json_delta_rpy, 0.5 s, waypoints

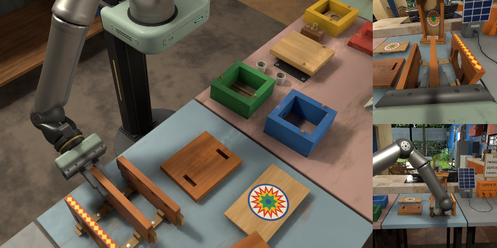R 406 -517 84, 91 -5 -41, -5 -100 0, 16. Camera 816 -710 831, -42 47 -78, 75 66 0

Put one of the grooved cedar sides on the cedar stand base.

{"arm": {"position": {"x": 75.4, "y": 82.7, "z": 140.2}, "rotation": {"roll": 5.6, "pitch": 29.2, "yaw": 3.1}, "grip": 0.00}}
